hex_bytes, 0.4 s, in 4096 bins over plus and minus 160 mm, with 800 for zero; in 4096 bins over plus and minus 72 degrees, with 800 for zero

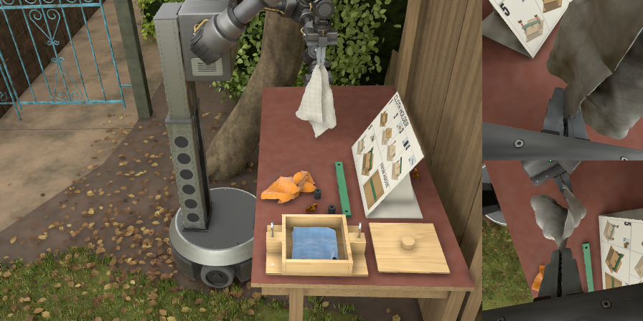R 259 792 1684, 0 100 0, 100 0 -1, 2. L 287 1007 1754, 15 70 -69, -98 2 -19, 2. Base. Camera 1968, -3 59 80, 100 5 0

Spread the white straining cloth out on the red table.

8457688258007FF80FFFF72D83360C7C7769855FFF800800800
